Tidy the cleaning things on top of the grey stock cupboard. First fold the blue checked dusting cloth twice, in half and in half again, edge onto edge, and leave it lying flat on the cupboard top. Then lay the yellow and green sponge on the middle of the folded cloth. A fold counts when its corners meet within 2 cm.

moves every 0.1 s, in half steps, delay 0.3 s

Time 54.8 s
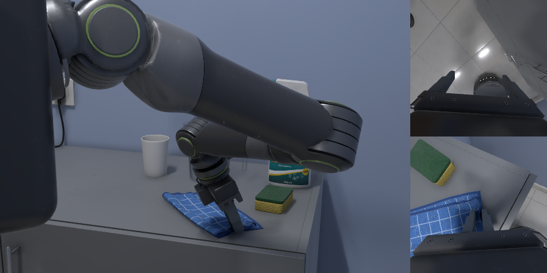C514 R519615507537591518529507405015e546551443 L299606483500600500587500549110e327570418

R500502502
R500502500
hold
hold
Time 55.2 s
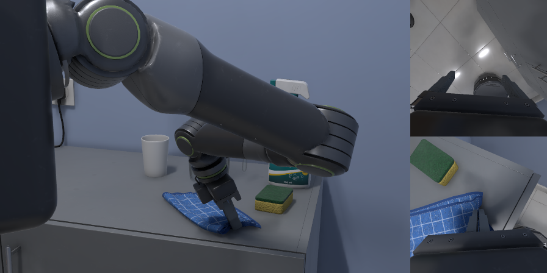C514 R519615509537591518530507405003e545553444 L299606483500600500587500549110e327570418

R498484502504498501500
R497466505508498500500
R491446514510494500500
R483430523510490500500
R479428534506486499500
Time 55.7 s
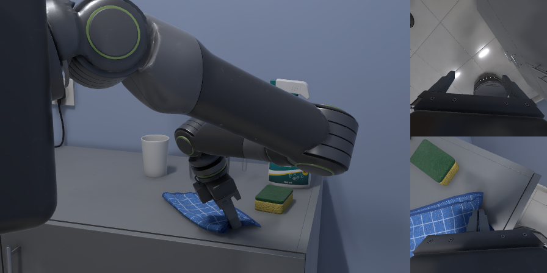C514 R519614509537591519530508405003e546551444 L299606483500600500587500549110e327571418

R475434544504482501500
R471444553503480505500
R468452559503478507500
R464466564501478506500
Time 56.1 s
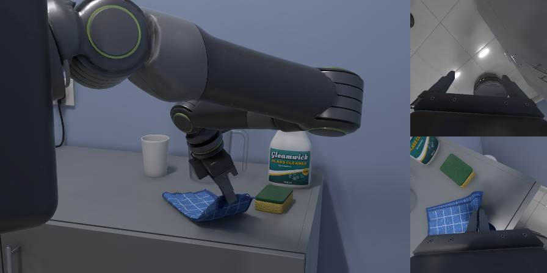C514 R515601515536589528537514408003e548537451 L299606483500600500587500549110e326571418

R462480568499478506500
R464498568491480502500
R464514566484482497500
R465528560475486493500
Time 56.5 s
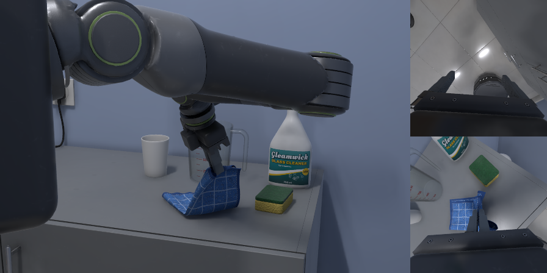C514 R508591529527590533550516415003e545535459 L299606483500600500587500549110e327571418

R469538551470492488500
R476538536468496485500
R484530519472498486500
R493514505486500491500
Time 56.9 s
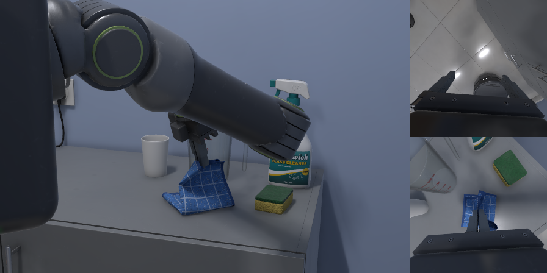C514 R501594544524594525561506421003e528556470 L299606483500600500587500549110e327571418

R500502498
R503498496500500498500
hold
R498498498500500500500
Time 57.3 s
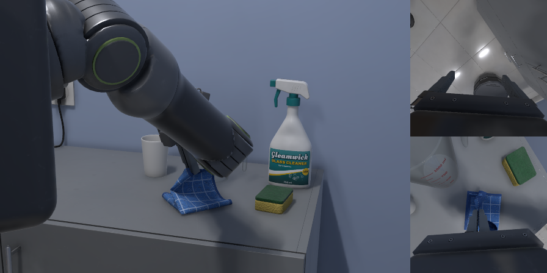C514 R496601550531595507563485423003e509565480 L299606483500600500587500549110e327571417

R498498498498500500500
R500504502494500491500
R499512506489502483500
R497516505486504481500
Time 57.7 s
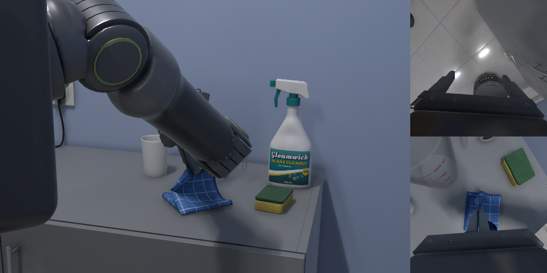C514 R496601550532595507562485423003e509565480 L299606483500600500587500549110e327571417

R497514505482504478500
R497512504478502479500
R497512504477502483500
R499514504476504487500
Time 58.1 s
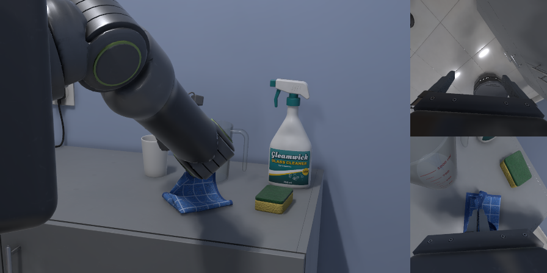C514 R496603551541591499559473424003e500567484 L299606483500600500587500549110e327571417

R499516504475506491500
R499516504480506496500
R498516500485504501500
R499508496
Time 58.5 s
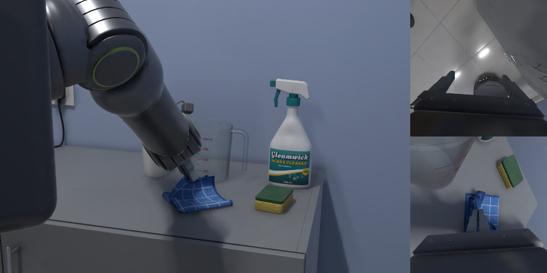C514 R496607553552583482552452430003e485564491 L299606483500600500587500549110e327571417

R499500494498500500500
hold
hold
R499496494
